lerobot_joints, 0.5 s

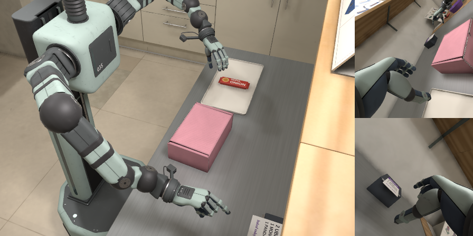R joints 119 41 5 97 -35 40 -57, 641 -337 950, 65 1 -76, 76 0 65, 53, tips 13 -6 104, 13 82 105, 5 37 63, -9 34 56. L joints 136 91 40 128 25 -2 -94, 455 240 993, 32 -28 -91, -68 59 -43, 62, tips 13 -2 105, 18 -76 105, 3 -77 105, -11 -77 102. Torso joints 729. Base. Camera 752 -837 1779, -28 67 -69, 92 38 -1
{"right_j1.pos": 119.0, "right_j2.pos": 40.6, "right_j3.pos": 5.0, "right_j4.pos": 96.5, "right_j5.pos": -34.5, "right_j6.pos": 39.9, "right_j7.pos": -56.7, "right_grip.pos": 66, "right_thumb_x.pos": 12.7, "right_thumb_y.pos": -6.2, "right_thumb_z.pos": 104.3, "right_index_x.pos": 12.9, "right_index_y.pos": 82.2, "right_index_z.pos": 105.2, "right_middle_x.pos": 4.9, "right_middle_y.pos": 37.0, "right_middle_z.pos": 62.9, "right_ring_x.pos": -8.6, "right_ring_y.pos": 33.6, "right_ring_z.pos": 56.1, "left_j1.pos": 136.1, "left_j2.pos": 90.8, "left_j3.pos": 40.3, "left_j4.pos": 128.0, "left_j5.pos": 25.5, "left_j6.pos": -2.1, "left_j7.pos": -94.1, "left_grip.pos": 77, "left_thumb_x.pos": 13.0, "left_thumb_y.pos": -2.0, "left_thumb_z.pos": 104.6, "left_index_x.pos": 17.7, "left_index_y.pos": -76.4, "left_index_z.pos": 105.2, "left_middle_x.pos": 3.0, "left_middle_y.pos": -76.6, "left_middle_z.pos": 105.2, "left_ring_x.pos": -10.6, "left_ring_y.pos": -76.7, "left_ring_z.pos": 102.0, "t1.pos": 729.4, "forward.pos": 0.0, "left.pos": 0.0, "turn_left.pos": 0.0}

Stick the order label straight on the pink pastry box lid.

{"right_j1.pos": 108.3, "right_j2.pos": 34.7, "right_j3.pos": 11.7, "right_j4.pos": 84.3, "right_j5.pos": -29.9, "right_j6.pos": 39.6, "right_j7.pos": -49.8, "right_grip.pos": 30, "right_thumb_x.pos": 12.7, "right_thumb_y.pos": 15.4, "right_thumb_z.pos": 104.4, "right_index_x.pos": 12.9, "right_index_y.pos": 61.9, "right_index_z.pos": 105.2, "right_middle_x.pos": 5.3, "right_middle_y.pos": 36.9, "right_middle_z.pos": 63.6, "right_ring_x.pos": -8.3, "right_ring_y.pos": 33.7, "right_ring_z.pos": 56.0, "left_j1.pos": 136.2, "left_j2.pos": 90.9, "left_j3.pos": 40.3, "left_j4.pos": 128.0, "left_j5.pos": 25.5, "left_j6.pos": -2.0, "left_j7.pos": -94.1, "left_grip.pos": 77, "left_thumb_x.pos": 12.9, "left_thumb_y.pos": -2.3, "left_thumb_z.pos": 104.6, "left_index_x.pos": 17.7, "left_index_y.pos": -76.5, "left_index_z.pos": 105.2, "left_middle_x.pos": 3.1, "left_middle_y.pos": -76.8, "left_middle_z.pos": 105.2, "left_ring_x.pos": -10.6, "left_ring_y.pos": -76.8, "left_ring_z.pos": 102.0, "t1.pos": 729.4, "forward.pos": 0.0, "left.pos": 0.0, "turn_left.pos": 0.0}
